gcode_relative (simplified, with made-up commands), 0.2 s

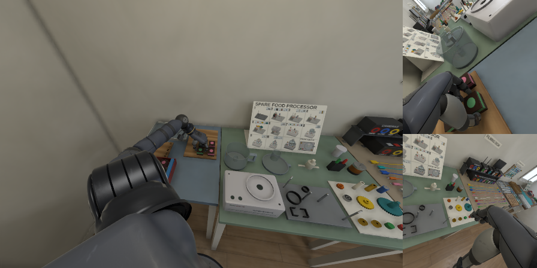R 542 -155 352, 0 0 -100, 100 0 0, 96, tips 15 -12 123, 21 106 124, 4 106 125, -13 107 122, -28 104 102. L 421 522 40, 0 0 -100, -70 71 0, 27, tips 15 -18 124, 15 -76 125, 7 -44 74, -9 -40 66, -21 -39 60. Base. Head 54 41. Camera 99 68 660, 44 61 -66, 81 -59 0

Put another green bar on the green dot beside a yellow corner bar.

T2 G91 G1 X0.0 Y0.0 Z0.0 A0.0 B0.0 C0.0 S20.7
T2 M100 (thumb) 0.0 -1.0 0.0
T2 M100 (index) 0.0 2.4 0.1
